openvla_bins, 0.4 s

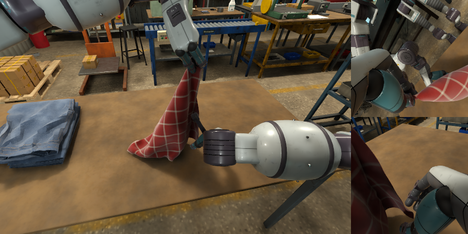R 95 106 672, -45 35 82, 80 -25 54, 36, tips 21 30 153, 30 86 155, 6 86 154. L 55 -147 483, 42 43 80, -22 -81 55, 0, tips 20 -52 153, 31 -62 155, 6 -54 151. Base. Head -12 41. Camera 594, 0 -75 -66

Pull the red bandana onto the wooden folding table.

128 128 129 128 128 128 60 128 132 128 128 124 128 128 124 128 128 128 128 128 128 128 0 128 128 128 128 128 128 128 128 128 128 128 128 128 128
